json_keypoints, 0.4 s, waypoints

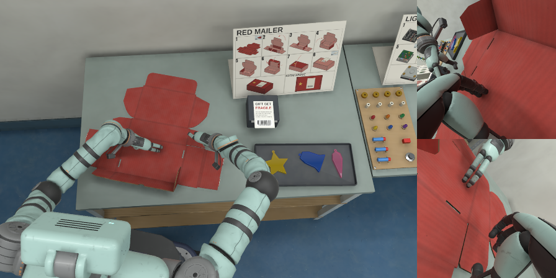R 571 -122 25, 23 12 -97, 29 94 18, 30, tips 13 10 91, 13 69 92, 5 37 62. L 506 74 14, 21 -1 -98, -3 100 -2, 81, tips 14 7 103, 18 -83 106, 3 -90 105. Base. Camera 66 -250 1395, 35 7 -93, 20 -98 1
{"right": {"points": [543.4, -135.8, 140.9, 564.0, -145.1, 20.5, 578.6, -98.5, 29.7], "thumb": [12.8, 10.4, 90.8], "index": [13.2, 68.7, 91.6], "middle": [4.9, 36.6, 62.4]}, "left": {"points": [480.3, 75.7, 131.1, 504.2, 124.4, 12.8, 507.3, 23.9, 14.8], "thumb": [14.3, 7.2, 102.8], "index": [17.7, -83.4, 105.8], "middle": [3.3, -89.8, 105.4]}, "base": [0.0, 0.0, 0.000]}

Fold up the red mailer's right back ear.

{"right": {"points": [548.5, -138.6, 122.7, 572.3, -151.5, 3.1, 587.8, -104.8, 11.6], "thumb": [12.9, 10.5, 90.8], "index": [13.3, 68.5, 91.5], "middle": [4.7, 36.6, 62.0]}, "left": {"points": [480.1, 75.7, 121.5, 503.8, 119.5, 4.1, 506.3, 33.1, 4.2], "thumb": [16.8, 6.1, 103.0], "index": [20.0, -73.3, 107.4], "middle": [2.9, -89.1, 105.5]}, "base": [0.1, 0.2, 0.000]}
